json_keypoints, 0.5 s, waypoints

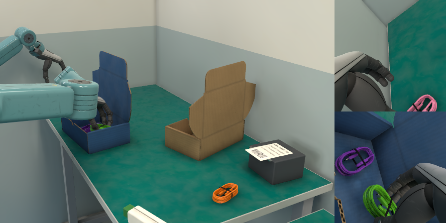R 549 117 852, 15 -24 -96, 83 56 0, 35, tips 15 21 124, 21 70 126, 4 72 125. L 520 567 923, 1 0 -100, -95 -31 0, 62, tips 15 -8 124, 21 -85 125, 4 -85 125. Base. Camera 105 -1059 1374, 48 80 -35, 86 -52 0
{"right": {"points": [530.4, 145.6, 967.2, 526.1, 101.7, 852.3, 571.9, 132.4, 852.1], "thumb": [14.8, 21.0, 124.4], "index": [21.3, 70.4, 125.5], "middle": [4.1, 71.8, 124.9]}, "left": {"points": [519.7, 567.4, 1043.3, 481.1, 554.7, 923.1, 559.4, 580.2, 923.5], "thumb": [15.3, -8.0, 124.4], "index": [21.2, -85.3, 125.3], "middle": [4.3, -85.4, 124.8]}, "base": [0.0, 0.0, 0.000]}

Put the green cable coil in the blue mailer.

{"right": {"points": [530.7, 145.5, 935.2, 533.1, 106.0, 820.2, 566.1, 128.2, 820.2], "thumb": [16.0, 33.7, 122.2], "index": [20.9, 60.6, 123.5], "middle": [4.1, 68.8, 124.0]}, "left": {"points": [519.7, 567.0, 1042.5, 481.3, 554.6, 922.2, 559.7, 580.4, 922.8], "thumb": [15.4, -7.4, 124.4], "index": [21.1, -86.1, 125.4], "middle": [4.3, -85.6, 124.8]}, "base": [0.5, 0.5, 0.000]}
